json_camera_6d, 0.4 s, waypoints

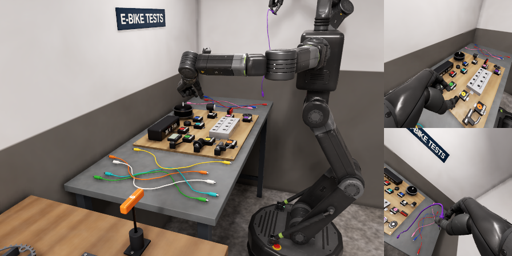R 486 -688 1742, -11 91 41, -94 -23 25, 0, tips 41 40 122, 21 50 122, 6 44 73, -10 40 65, -21 39 59. L 26 -135 1227, 46 64 62, 62 26 -74, 10, tips 15 -29 125, 15 -64 126, 6 -44 74, -10 -40 66, -21 -39 60. Base. Camera 1421, -2 -94 -35
{"right": {"position": [0.486, -0.688, 1.742], "rotation": [-0.323, 0.356, -0.877, -0.940, -0.226, 0.255], "gripper": 0.000, "thumb": [0.041, 0.040, 0.122], "index": [0.021, 0.050, 0.122], "middle": [0.006, 0.044, 0.073], "ring": [-0.010, 0.040, 0.065], "little": [-0.021, 0.039, 0.059]}, "left": {"position": [0.026, -0.135, 1.227], "rotation": [0.628, -0.727, 0.278, 0.625, 0.258, -0.737], "gripper": 0.010, "thumb": [0.015, -0.029, 0.125], "index": [0.015, -0.064, 0.126], "middle": [0.006, -0.044, 0.074], "ring": [-0.010, -0.040, 0.066], "little": [-0.021, -0.039, 0.060]}, "base": [0.000, 0.000, 0.000]}

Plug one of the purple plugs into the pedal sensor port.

{"right": {"position": [0.337, -0.697, 1.794], "rotation": [-0.219, 0.443, -0.869, -0.947, -0.313, 0.079], "gripper": 0.000, "thumb": [0.032, 0.046, 0.122], "index": [0.021, 0.046, 0.121], "middle": [0.006, 0.044, 0.073], "ring": [-0.010, 0.040, 0.064], "little": [-0.021, 0.039, 0.059]}, "left": {"position": [0.025, -0.135, 1.227], "rotation": [0.628, -0.727, 0.278, 0.625, 0.258, -0.737], "gripper": 0.010, "thumb": [0.015, -0.029, 0.125], "index": [0.015, -0.064, 0.126], "middle": [0.006, -0.044, 0.074], "ring": [-0.010, -0.040, 0.066], "little": [-0.021, -0.039, 0.059]}, "base": [0.000, 0.000, 0.000]}
